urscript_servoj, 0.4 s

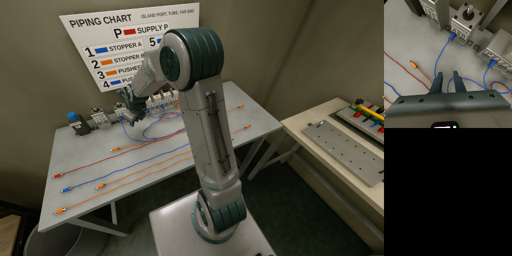R joints 1 24 19 111 8 25 -34, 574 177 98, 31 28 -91, 68 -74 0, 25. Torso joints 480. Base. Head -24 49. Camera -5 118 638, 60 -27 -76, -41 -91 0
servoj([0.0232, 0.4126, 0.3375, 1.9394, 0.1402, 0.4320, -0.5961])
rq_move(196)
set_torso([0.480])
set_base([0.000, 0.000, 0.0000])
set_head([-0.4211, 0.8593])

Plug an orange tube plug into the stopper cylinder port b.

servoj([0.1155, 0.4604, 0.5086, 1.9166, 0.1464, 0.4936, -0.8614])
set_base([0.000, 0.000, -0.0004])
